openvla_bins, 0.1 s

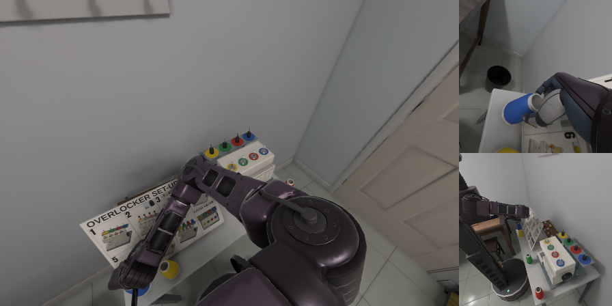R -307 410 480, 0 70 72, -100 2 -2, 22, tips 13 14 104, 12 61 105, 5 37 56, -8 34 51, -18 33 46. Base. Head -45 46. Camera 752, 0 -69 -72

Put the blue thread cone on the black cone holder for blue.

133 110 123 128 131 132 22 128 128 128 128 128 128 128 128 128 128 128 128 128 128 127 128 128 128 128 128
